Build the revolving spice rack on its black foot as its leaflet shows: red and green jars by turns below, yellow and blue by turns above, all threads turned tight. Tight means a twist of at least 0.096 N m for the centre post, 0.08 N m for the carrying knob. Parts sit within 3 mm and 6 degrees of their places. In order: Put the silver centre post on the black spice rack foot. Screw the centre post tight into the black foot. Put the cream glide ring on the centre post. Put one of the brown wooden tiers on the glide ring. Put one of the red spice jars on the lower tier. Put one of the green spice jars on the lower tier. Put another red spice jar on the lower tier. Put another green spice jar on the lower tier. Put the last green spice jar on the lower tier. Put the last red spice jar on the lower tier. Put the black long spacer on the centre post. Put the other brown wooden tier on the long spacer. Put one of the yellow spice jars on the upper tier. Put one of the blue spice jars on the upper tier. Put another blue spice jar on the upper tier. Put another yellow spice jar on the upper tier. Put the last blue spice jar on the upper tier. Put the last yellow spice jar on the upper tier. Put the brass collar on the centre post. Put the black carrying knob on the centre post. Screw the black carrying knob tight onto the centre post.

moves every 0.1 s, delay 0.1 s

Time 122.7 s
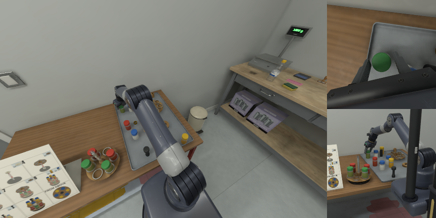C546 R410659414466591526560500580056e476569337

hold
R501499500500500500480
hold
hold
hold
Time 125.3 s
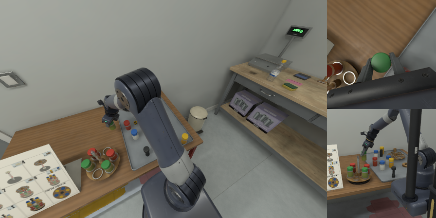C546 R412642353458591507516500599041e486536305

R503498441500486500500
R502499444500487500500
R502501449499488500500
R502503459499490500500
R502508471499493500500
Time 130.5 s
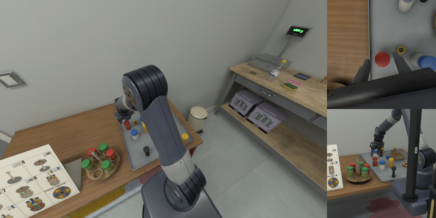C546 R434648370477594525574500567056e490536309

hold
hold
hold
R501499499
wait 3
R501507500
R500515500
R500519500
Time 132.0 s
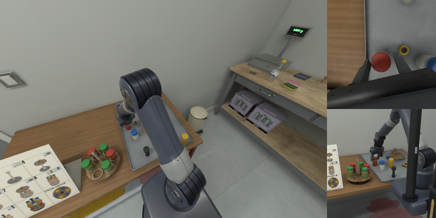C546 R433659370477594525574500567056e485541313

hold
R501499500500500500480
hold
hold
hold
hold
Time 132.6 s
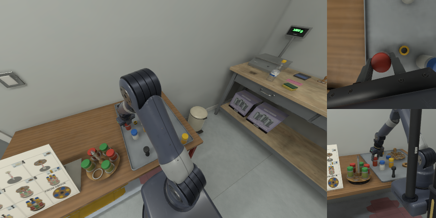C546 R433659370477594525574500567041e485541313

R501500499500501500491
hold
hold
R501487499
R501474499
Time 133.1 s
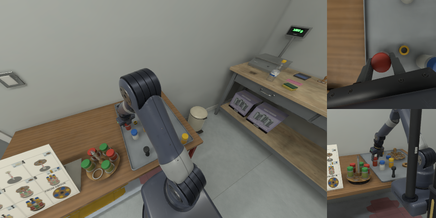C546 R434657370477594525574500567041e486540312

R500463498500499501500
R500458495
R498455490500498500500
R496456484500497500500
R493460472500494500500
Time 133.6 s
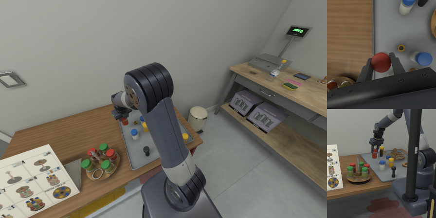C546 R432635366476594525572500569041e494531301

R490464460500492500500
R488471452500491500500
R487475448500490500500
R486476446500489500500
R486477446499489500500
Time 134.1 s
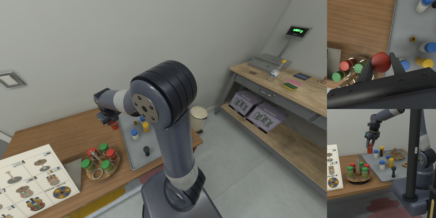C546 R425619340472594521559499580041e503525285

R486477446499489500500
R486477448499490500500
R486476446500489500500
R486477447500489501500
R486478446499489501500
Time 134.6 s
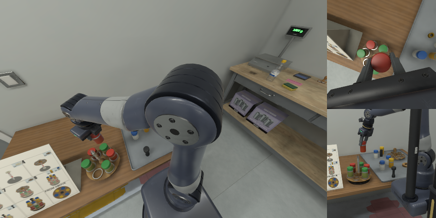C546 R418608314469594516544499590041e510523277

R486484448499490500500
R489506458499492500500
R492527471499494500500
R495536483499496500500
R498535491
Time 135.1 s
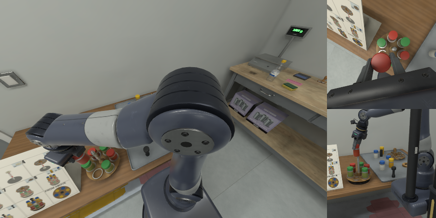C546 R412613292467594510530500595041e508523274

R500535495500499500500
R500535496
R500534497500499501500
R501533498
R501534499
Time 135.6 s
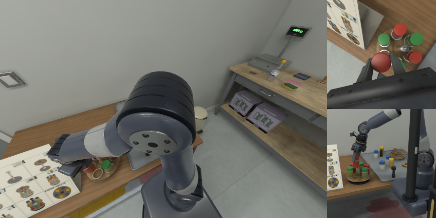C546 R412632290467594510528500596041e498525275

R501533499
R501530500
R501524500
R502512500
R502503500
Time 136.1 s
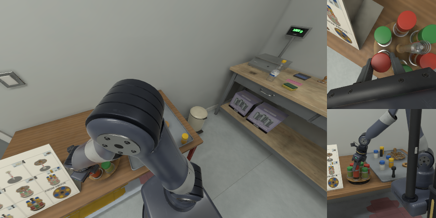C546 R412646289467594510529500596041e488529277

hold
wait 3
R500499501
hold
R501499501
hold
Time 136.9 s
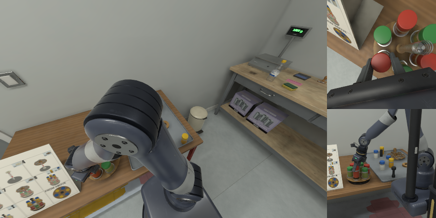C546 R411646290467594510529500596041e488529277

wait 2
R501501500
R502503500
R502504500
R502504500
R502504500
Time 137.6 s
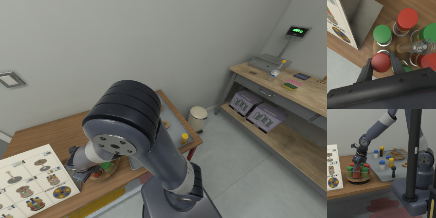C546 R412648289467594510529500596041e487529277

R501504501
R501504501
R501504500
R501504500
R501504500
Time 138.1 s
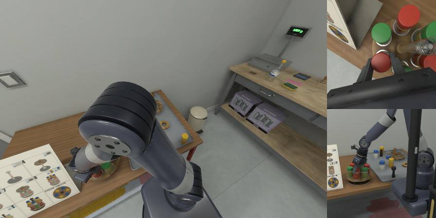C546 R412650290467594510529500596041e485530277

hold
R501500500500499500510
R501499500500500500509
hold
R501500500500500500500
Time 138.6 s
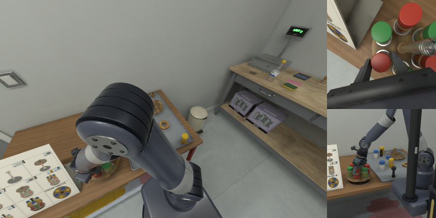C546 R412651289467594510529500596050e484530277

hold
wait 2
R501486501
R501472501
R502461501
R502457502
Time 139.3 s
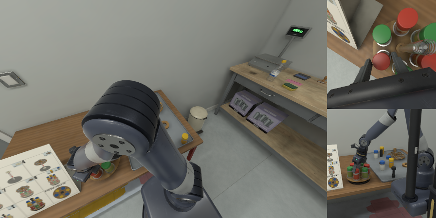C546 R412644290467594510528500596050e492527276

R502456505
R502456509
R505460520
R508466532500501500500
R510485545500502499500
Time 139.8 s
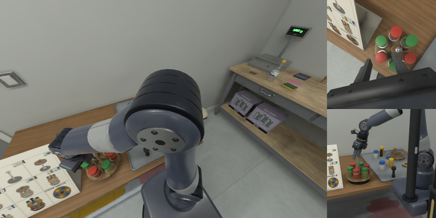C546 R413621296466594510528500596050e506523276

R512502555500502500500
R513513559500502500500
R514514560501502500500
R513513558501502500500
R513513558501502500492
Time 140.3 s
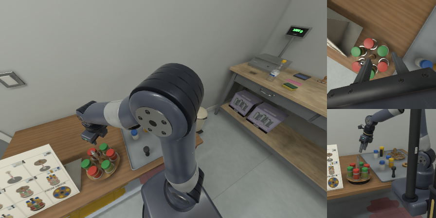C546 R419623326467594510531501595050e501525285

R513514558500503500500
R513514560
R513514559501502500500
R513513558501502499500
R513513558501502499500
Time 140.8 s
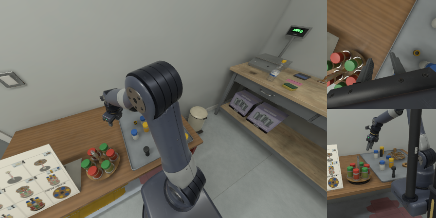C546 R426631357468594511535501594042e495531302

R513513558501502500500
R514514559501503500500
R514513559
R513513558500502500500
R513513557500502500500
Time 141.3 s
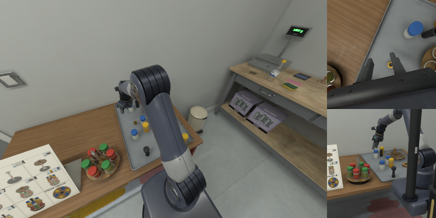C546 R433638389469594513538500592042e491543322

R513513558501502500500
R513512556501502501500
R513512555501502500500
R511512550501502500500
R508513536501502500500
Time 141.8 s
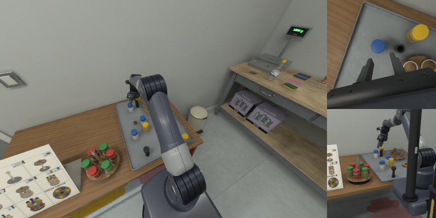C546 R439645420469594513541500591042e491563341

R505512522
R503507509
R501502502
hold
hold
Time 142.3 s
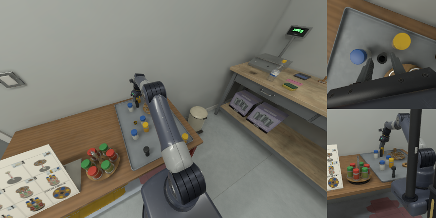C546 R441650428469594514543500590042e491569346

hold
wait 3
R500506499
R500513499
R501517499
R501515499
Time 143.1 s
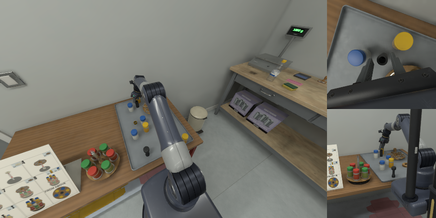C546 R441655428469594515543500591042e491571346

R501513499500501501500
R501509499
R501504500
hold
hold
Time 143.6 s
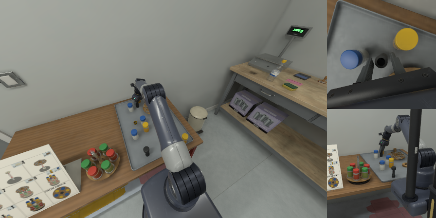C546 R441659428469594515543500590042e490573347

R501499499500500500478
hold
hold
hold
hold
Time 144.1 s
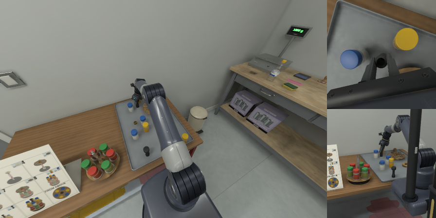C546 R441659428469594515543500590026e491573347

hold
R500486499500500500490
R500473498
R500462496
R500459493500499500500
R498456489
R497459483
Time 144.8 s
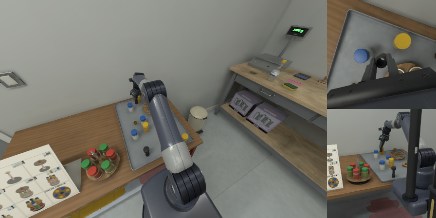C546 R440643426469594515543500590026e492563342

R495462474500499500500
R493464465
R490471455500498500500
R489479449
R488486445499498500500
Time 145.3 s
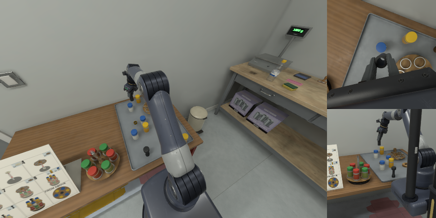C546 R436624408468594515541500591026e493545325

R488489443499498500500
R488490442500497500500
R488490443
R488491443499498500500
R488490442499498500500
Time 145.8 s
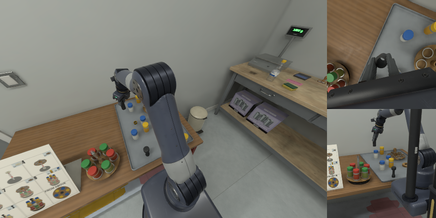C546 R429619378468594514538500593026e496532305

R488490442499498500500
R488490442499498500500
R488491442500497500500
R488491442500497500500
R488490443499498500500
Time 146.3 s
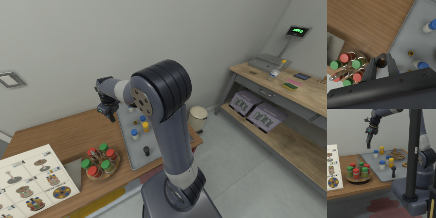C546 R422614346468594512534499594025e502526288

R488490444499498500500
R487491443
R488493445499498500500
R490495451499497501500
R492498459
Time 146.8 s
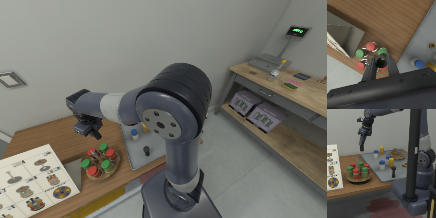C546 R415610316468594511531500595025e507523278

R493504470500499500500
R496509481500499500500
R499508491
hold
hold
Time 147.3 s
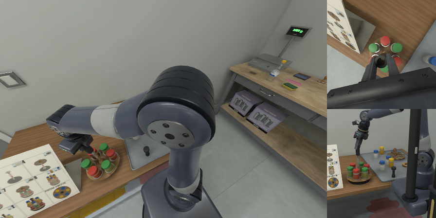C546 R413612304467594510529500596025e507523277

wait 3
R501500501
hold
hold
R501499501
hold
hold
R501502500
R500504501
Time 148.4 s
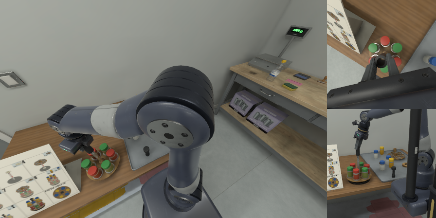C546 R413613304467594510529500596025e506523277

R500505501
R501504500
R502504500
R501505500
R501505500
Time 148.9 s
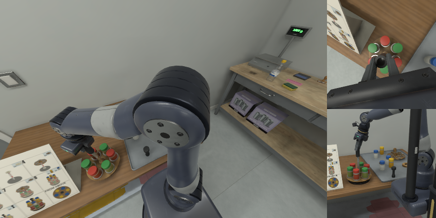C546 R412615305467594510529500596025e505524277

R501504500
R501503501
R501503501
R501503500
R501503500
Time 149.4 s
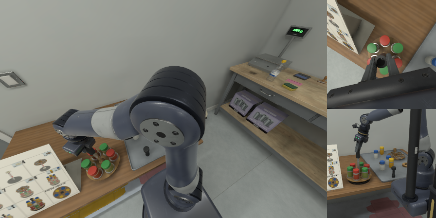C546 R412618305467594510529500596025e504524278

R501503500
R501504500
hold
hold
hold
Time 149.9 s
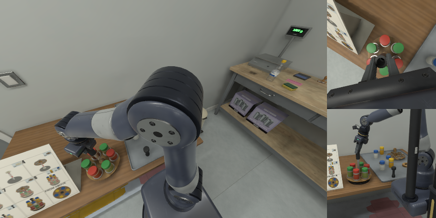C546 R412620305467594510529500596025e503524278

R501510500
R501521500
R501528501
R501530501
R501531500
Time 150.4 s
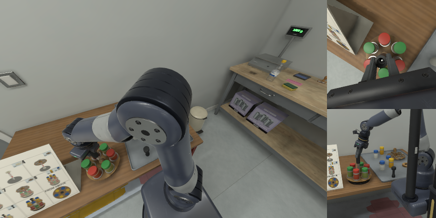C546 R412629305467594510529500596025e499525279

R501530500
R501526500
R501521500
R501515500
R501509500
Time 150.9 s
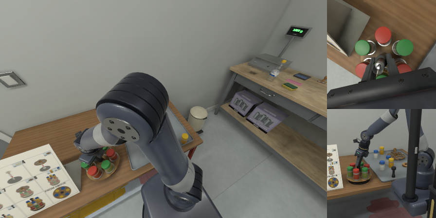C546 R412644305467594510529500596025e489529282

R501504500
R501501500500500500510
hold
hold
hold
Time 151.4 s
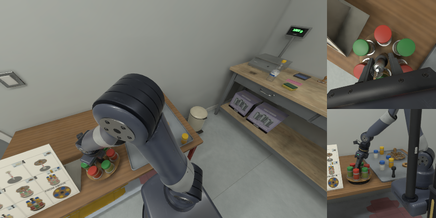C546 R412646305467594510529500596035e488529282

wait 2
R501486500
R501472501
R502461502
R504458504
R507457510500501499500
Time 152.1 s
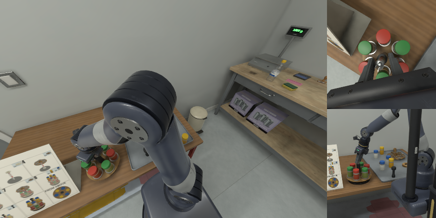C546 R413633305467594510529500596035e498526280

R511461519499502498500
R518478534499503497500
R525497546499504496500
R529509552499504496500
R530514553499504496500
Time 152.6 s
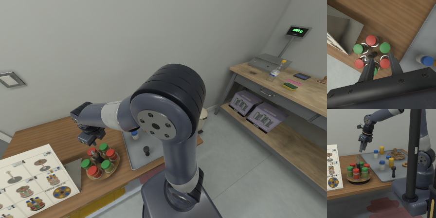C546 R421621321472595510533500594035e504524283

R530516553498504496500
R529516552499504496500
R529516553499505495500
R529516552499505495500
R529516553499505496500
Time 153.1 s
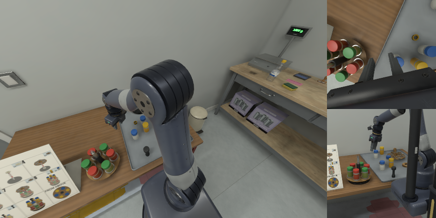C546 R437630350480598508541501591035e499528296

R529515552499504496500
R529515551499504496500
R529516552498504496500
R529516552498505496500
R529515552499505496500
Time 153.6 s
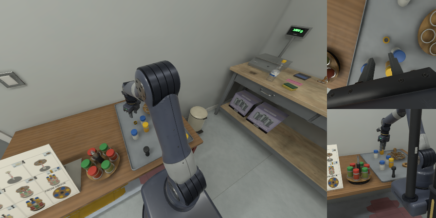C546 R452639378487599505548501588035e497537316

R528515551499504496500
R529515552498504495500
R528515550498504496500
R529515551499504496500
R528515549499504496500
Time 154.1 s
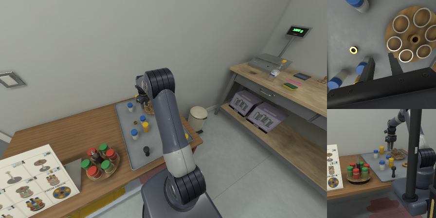C546 R467647407495600502555501584035e498553336

R524514543499504497500
R517514531499503498500
R512513520
R505508508500501499500
hold
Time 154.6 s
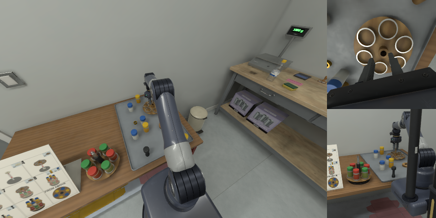C546 R477655424500600499559501581035e500568348

hold
hold
hold
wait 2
R500498499
hold
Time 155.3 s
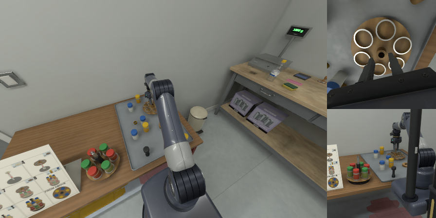C546 R477655424500600500559500581035e500568348

hold
hold
R501507499
R501515499
R501518499
R501518499501500501500
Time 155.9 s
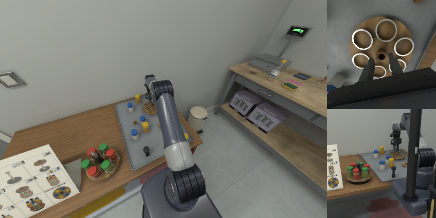C546 R477660424500600500559500581035e500570349

R501514499
R501510499
R500505500
hold
hold
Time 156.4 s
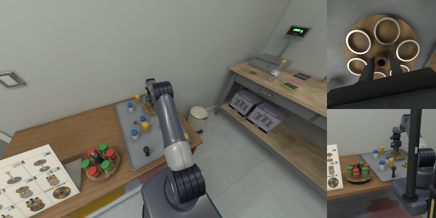C546 R477665424499600500559500581035e500572350

R500499499500500500485
hold
hold
R501499499
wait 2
R500486499500500500490
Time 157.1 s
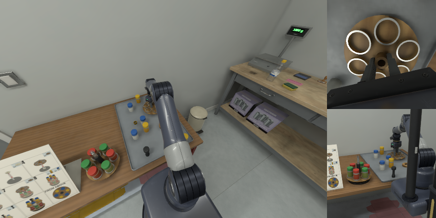C546 R477665424499600500559500581028e500572350

R499472497500499500500
R495463489500498500500
R490463480500498500500
R484465469500497500500
R479470460500495500500
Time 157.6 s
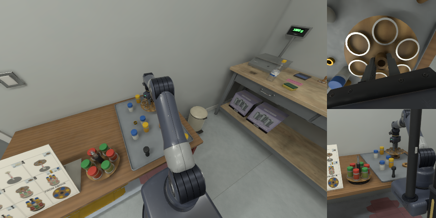C546 R473649416499600500556500583027e499559341

R476475453500494500500
R475478450499494500500
R474480449499494500500
R473482449500493500500
R473482448500493500500
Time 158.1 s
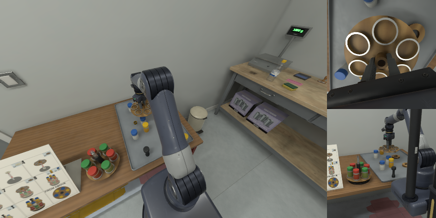C546 R459637390500600501546499589027e495542322

R474482448499494500500
R474482449499494500500
R473482448500494500500
R473481448500493500500
R474481448499493501500
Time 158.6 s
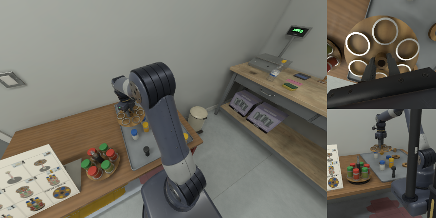C546 R444628362500600501535499594027e495532304

R474482449499494501500
R473482448499494500500
R473481448500494500500
R474482450500494500500
R474482448499493500500
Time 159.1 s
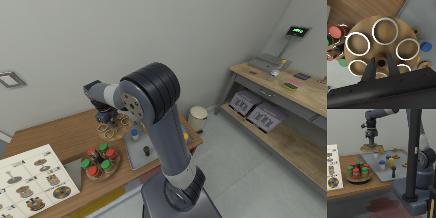C546 R429618334500600501524499597027e495528290

R474483450499493501500
R474486451499494501500
R476493453500494500500
R479503460500495500500
R484512471499497501500
